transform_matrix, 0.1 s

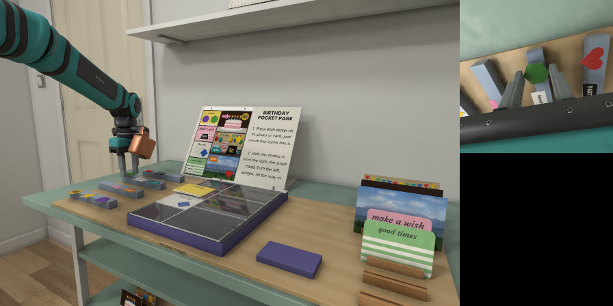R 779 103 48, 0 0 -100, 96 -28 0, 39. Camera -8 -464 288, 95 26 -19, 26 -97 0
matrix: 0.276 0.961 -0.004 0.779 0.961 -0.276 -0.001 0.103 -0.002 -0.003 -1.000 0.048; gripper: 0.039

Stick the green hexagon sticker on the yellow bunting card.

matrix: 0.276 0.961 -0.004 0.767 0.961 -0.276 -0.001 0.070 -0.002 -0.003 -1.000 0.075; gripper: 0.036
